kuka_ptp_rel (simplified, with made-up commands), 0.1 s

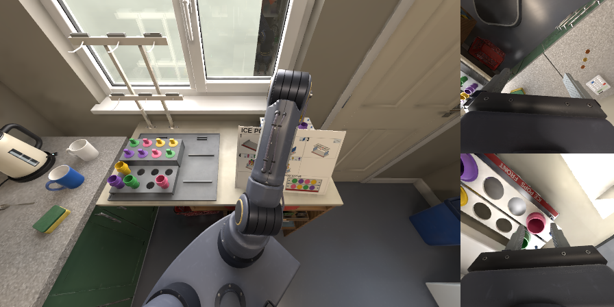R joints 44 28 -23 67 2 69 -64, 308 -666 138, 0 0 -100, -1 100 0, 52. L joints 28 1 2 81 -18 89 -27, 343 464 322, 0 0 -100, 0 100 0, 110. Torso joints 582. Base. Head -45 53. Camera 24 -52 688, 43 -43 -79, -70 -71 0

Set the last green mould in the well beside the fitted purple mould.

R: PTP_REL {A1 -2.74, A2 -1.58, A3 -0.05, A4 1.69, A5 -1.33, A6 0.24, A7 2.57}
